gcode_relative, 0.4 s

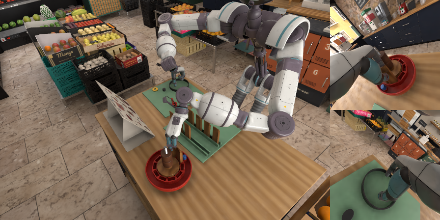R 407 -336 913, -1 0 -100, -97 -26 1, 43, tips 21 14 154, 21 101 155, 8 54 93. L 833 181 1003, 17 10 -98, -77 -61 -19, 1, tips 21 -44 153, 24 -75 155, 9 -55 79. Base. Camera 1136 698 1806, -36 -64 -68, -82 56 -10

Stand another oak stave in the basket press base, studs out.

T1 G91 G1 X0.0 Y0.0 Z0.0 A0.0 B0.0 C0.0 S42.9
T2 G91 G1 X-2.0 Y-0.9 Z32.8 A0.0 B0.0 C0.0 S6.4
T2 M100 (thumb) -0.4 6.1 0.2
T2 M100 (index) -1.1 -5.9 0.3
T2 M100 (middle) 0.0 0.0 1.1
